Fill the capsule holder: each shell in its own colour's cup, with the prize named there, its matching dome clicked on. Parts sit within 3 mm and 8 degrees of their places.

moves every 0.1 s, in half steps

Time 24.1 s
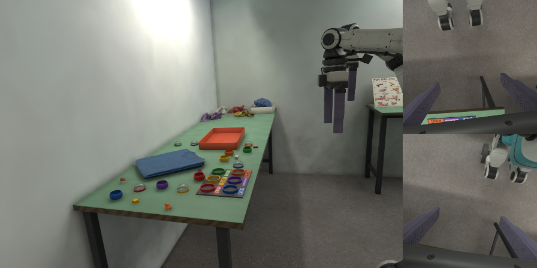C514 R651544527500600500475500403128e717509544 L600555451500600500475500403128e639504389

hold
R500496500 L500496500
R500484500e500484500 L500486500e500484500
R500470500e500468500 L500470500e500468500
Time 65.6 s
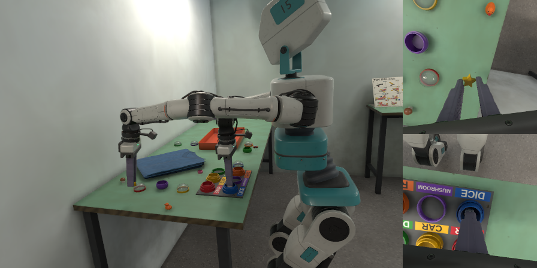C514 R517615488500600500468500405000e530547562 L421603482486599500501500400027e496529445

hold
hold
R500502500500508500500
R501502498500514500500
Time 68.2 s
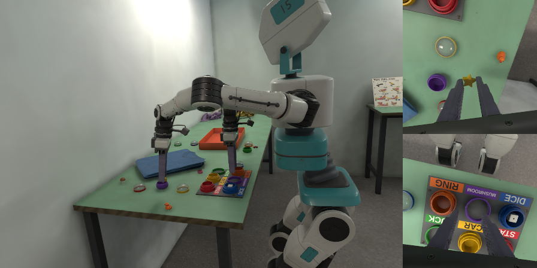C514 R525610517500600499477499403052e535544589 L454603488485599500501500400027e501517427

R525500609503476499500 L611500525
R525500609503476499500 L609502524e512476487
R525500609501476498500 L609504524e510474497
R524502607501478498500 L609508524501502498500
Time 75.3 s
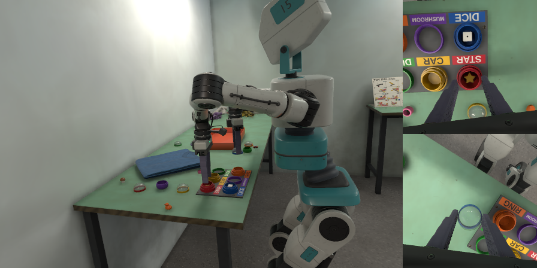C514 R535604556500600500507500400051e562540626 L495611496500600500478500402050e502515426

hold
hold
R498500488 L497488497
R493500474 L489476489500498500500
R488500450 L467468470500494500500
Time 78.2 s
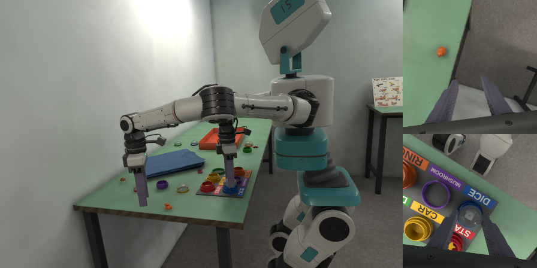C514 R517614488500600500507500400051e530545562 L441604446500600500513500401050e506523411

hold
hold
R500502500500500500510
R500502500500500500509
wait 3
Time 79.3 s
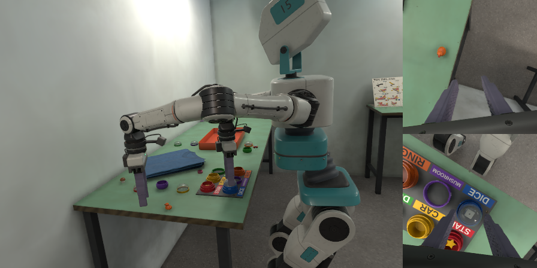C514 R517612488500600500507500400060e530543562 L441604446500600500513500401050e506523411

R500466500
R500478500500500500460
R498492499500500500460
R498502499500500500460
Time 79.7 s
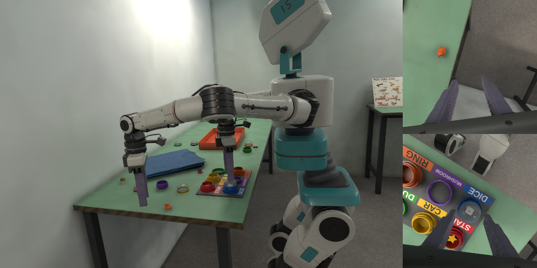C514 R517607488500600500507500400058e530541562 L441604446500600500513500401050e506523411

R500508500
R500510500500500500468
R500512500
R500510500
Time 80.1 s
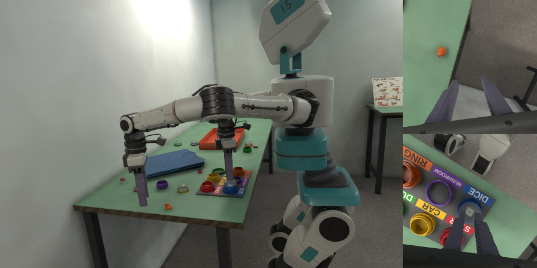C514 R517609488500600500507500400020e530542562 L441604446500600500513500401050e506523411

hold
hold
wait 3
R500510500
R500518500
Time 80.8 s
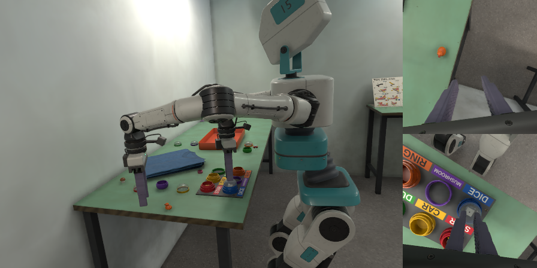C514 R517609488500600500507500400016e530542562 L441604446500600500513500401050e506523411

R500524500
R499528502
R499530502
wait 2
R501538503
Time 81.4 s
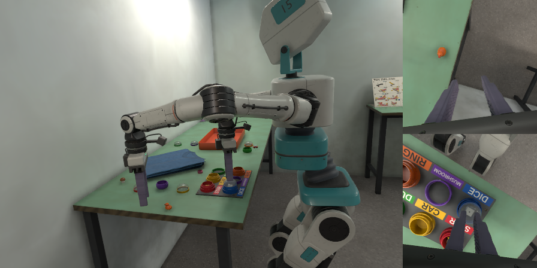C514 R517609488500600500507500400016e530542562 L442604446500600500513500401050e506523411

R501546503
R500550500
R500556500
R500558500
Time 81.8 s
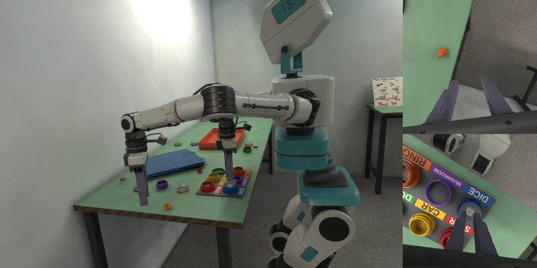C514 R517609488499600500507500400016e530542562 L442603446499600500513500401050e506523411

R496502499500500500500
hold
L498500499
hold
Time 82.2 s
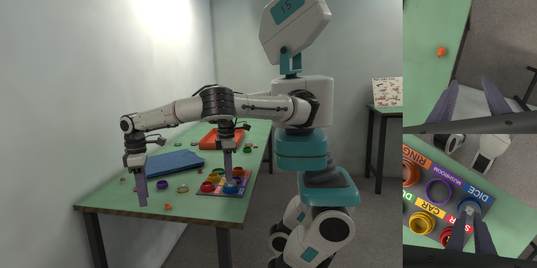C514 R517609488499600500507500400016e530542561 L441604446500600500513500401050e506523411

hold
hold
hold
R502490501
R501476503499500497529
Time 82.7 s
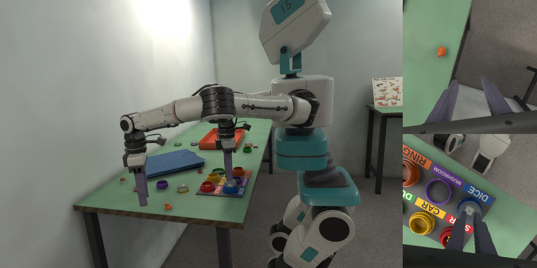C514 R517608488499600500507500400016e530541562 L441604446500600500513500401050e506523411

R492478514
R481490531500500500500
R466498558
R455500579
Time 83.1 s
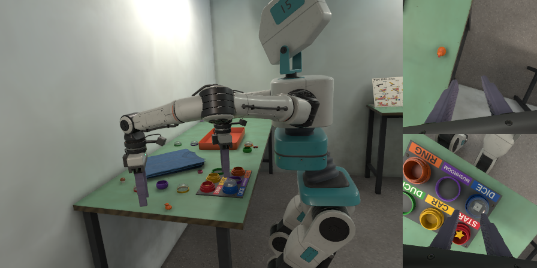C514 R513605495499600500507500400045e530540568 L441604446500600500513500401050e506523411

R448502593
R447502595
R446500597
R446500597501500498500
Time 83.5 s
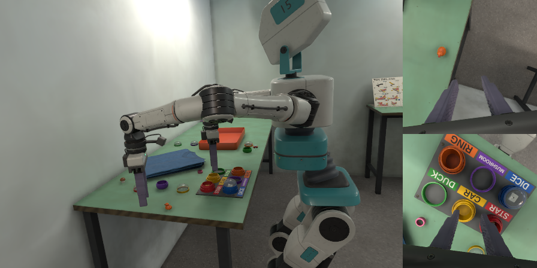C514 R502605516500600499507499400045e533540585 L441604446500600500513500401050e506523411

R444502596
R447506595
R448516591
R454528583
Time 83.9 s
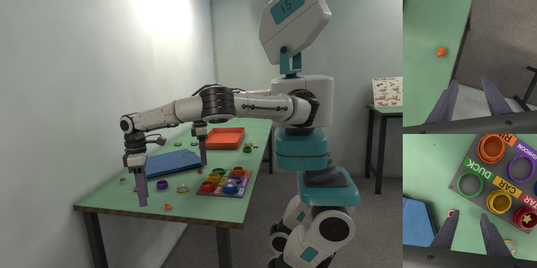C514 R491607537501600499507499400045e537540596 L441604446500600500513500401050e506523411

R469532556
R483530527
R492518510
hold
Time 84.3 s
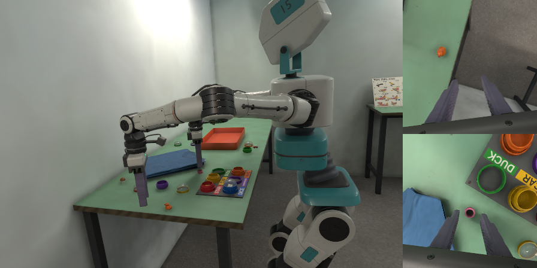C514 R486613545501600499507499400045e539543599 L441604446500600500513500401050e506523411

hold
hold
R501514498 L499500508500500500523
R499530497 L501500520
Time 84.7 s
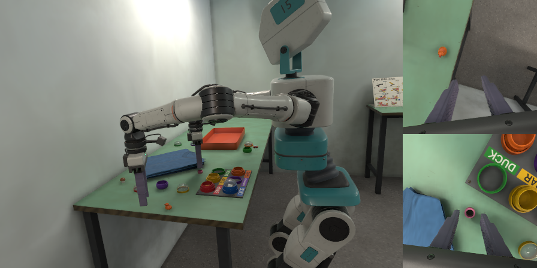C514 R486615545500600500507500400045e539543599 L441604447500600500513500401050e506523411

R500538500 L500500537
R500534500 L501500552
R500524500 L501500572
R500512500500500500475 L503500585
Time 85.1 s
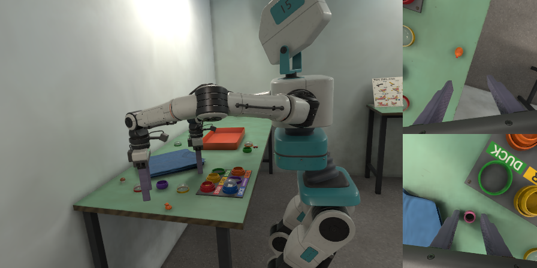C514 R486621545501600500507500400045e539547598 L442604460500600500513500401073e503523417

R500506500 L501500593
L503500596e477494562
L503502596e480494567
L501500595
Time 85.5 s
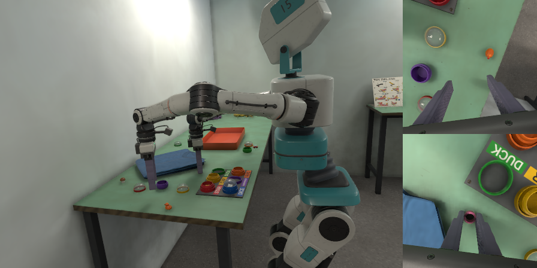C514 R486621545501600500507500400024e539547598 L443604481500600500513500401073e499522430

L501502595
L503504596
L503510594
R500498500 L502518587
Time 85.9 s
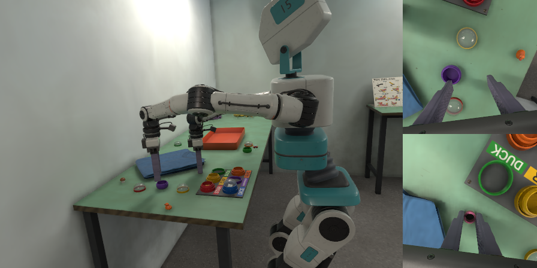C514 R486621545501600500507500400024e539547598 L444605499500600499513499401073e496524447

R504486500 L500528569
R512472496 L501530552
R537458489 L499526530
R564450480 L499520513
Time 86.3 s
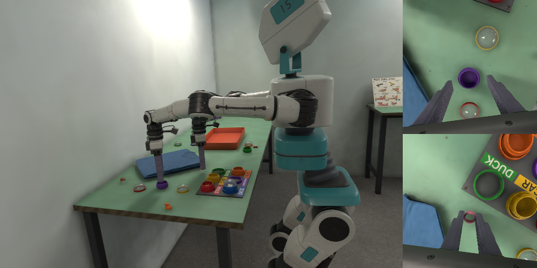C514 R492615543500600500507500400024e540544600 L445611511500600500513500401073e496529458

R586460474 L499510502
R600474471
R605488469
R606496467
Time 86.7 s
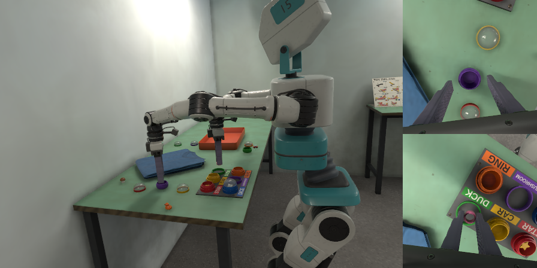C514 R510609537499600500507500400024e542542605 L445612511500600500513500401073e496530459

R603500468
R594502471
R568508480
R539514488
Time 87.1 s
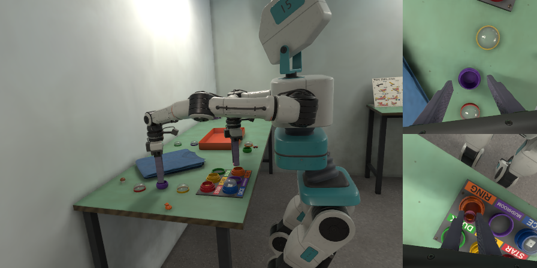C514 R529610531500600500507500400024e542543605 L445612511500600500513500401073e496530459

R517510494
R505504498
hold
hold
R499508502 L500514500
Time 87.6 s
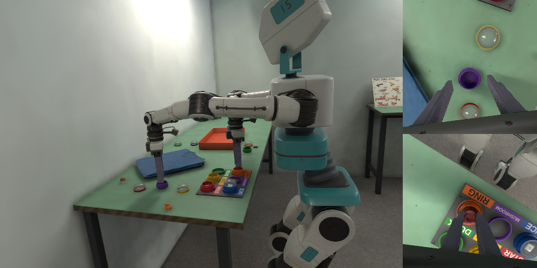C514 R531611530501600500507500400024e542544604 L445612511500600500513500401073e496530459

R499518502 L499526502
R500518500 L501530503
R500514500 L500526500
L500520500
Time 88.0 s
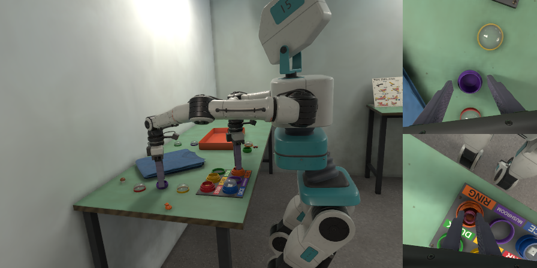C514 R531614530501600500507500400024e542546604 L445617511500600500513500401073e496533459

L500510500
R500502500 L500504500
L500502500
hold
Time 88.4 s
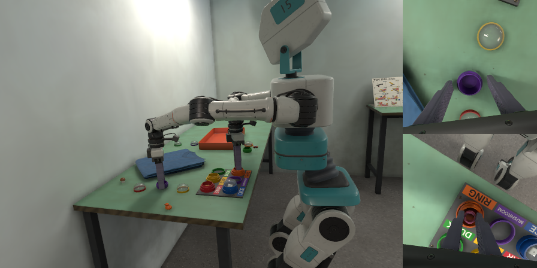C514 R531615530500600500507500400024e542546604 L445619511500600500513500401073e496534460

R500500500500500500510 L500500500500500500472
R500500500500500500507 L500500500
hold
hold
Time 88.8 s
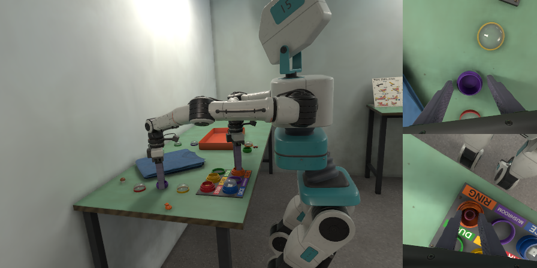C514 R531615530500600500507500400034e542546604 L445619511500600500513500401073e496534460

hold
hold
L500498500
R500494500 L500484500500500500493
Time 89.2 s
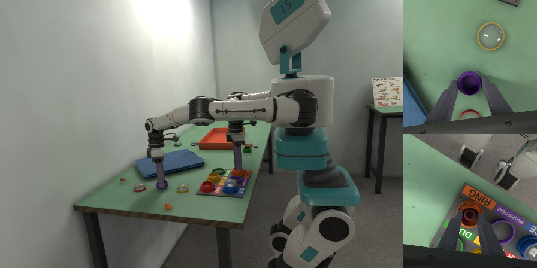C514 R531615530500600500507500400031e542546604 L445619511500600500513500401050e496534460

R500488500500500500518 L500466500
R500482500 L500440500
R500480500 L500422500e506452496
L500432500
